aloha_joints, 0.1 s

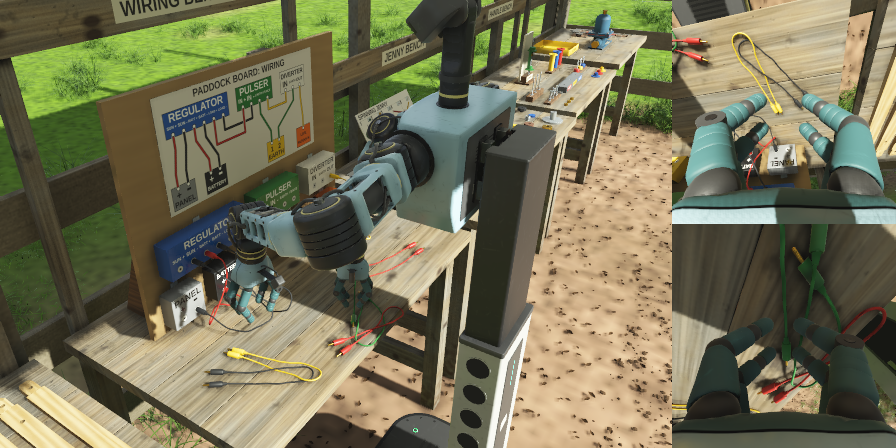R joints 69 -1 -124 91 64 -60 -103, 273 49 44, 0 0 -100, -87 -49 0, 20, tips 19 -18 131, 19 17 130, -19 17 130, -19 -17 130. L joints 69 109 -91 134 78 -67 -72, 296 402 236, 7 -1 -100, 17 99 0, 35, tips 19 26 131, 19 -26 131, -19 -26 131, -19 26 131. Torso joints 855. Base. Camera -411 1101 992, 50 -71 -49, -82 -57 -2
[1.207, 1.896, -1.594, 2.335, 1.366, -1.164, -1.263, 0.32, 0.019, 0.026, 0.131, 0.019, -0.026, 0.131, -0.019, -0.026, 0.131, -0.019, 0.026, 0.131, 1.197, -0.026, -2.162, 1.591, 1.119, -1.042, -1.795, 0.18, 0.019, -0.018, 0.131, 0.019, 0.017, 0.130, -0.019, 0.017, 0.130, -0.019, -0.017, 0.130, 0.855, 0.000, 0.000, 0.000]

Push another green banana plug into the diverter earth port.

[1.207, 1.897, -1.594, 2.335, 1.367, -1.163, -1.265, 0.32, 0.019, 0.025, 0.131, 0.019, -0.026, 0.131, -0.019, -0.026, 0.131, -0.019, 0.026, 0.131, 1.151, -0.043, -2.186, 1.520, 1.097, -1.007, -1.822, 0.12, 0.019, -0.015, 0.130, 0.019, 0.012, 0.129, -0.019, 0.012, 0.129, -0.019, -0.012, 0.129, 0.855, 0.000, 0.000, 0.000]
